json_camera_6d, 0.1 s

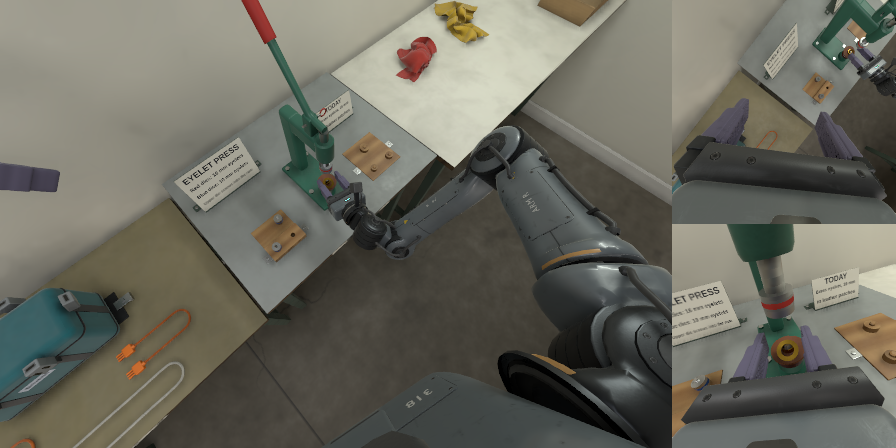R -19 -124 740, -49 -70 52, 86 -48 17, 47. L -416 -70 327, 13 -5 99, 95 28 -12, 94. Base. Camera 749, 0 -36 -93
{"right": {"position": [-0.019, -0.124, 0.740], "rotation": [-0.130, -0.537, -0.834, 0.861, -0.478, 0.174], "gripper": 0.047}, "left": {"position": [-0.416, -0.070, 0.327], "rotation": [0.268, -0.960, -0.083, 0.954, 0.276, -0.116], "gripper": 0.094}, "base": [0.000, 0.000, 0.000]}

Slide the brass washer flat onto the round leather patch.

{"right": {"position": [-0.020, -0.124, 0.748], "rotation": [-0.131, -0.537, -0.833, 0.861, -0.478, 0.173], "gripper": 0.047}, "left": {"position": [-0.416, -0.070, 0.327], "rotation": [0.268, -0.960, -0.083, 0.954, 0.276, -0.116], "gripper": 0.094}, "base": [0.000, 0.000, 0.000]}
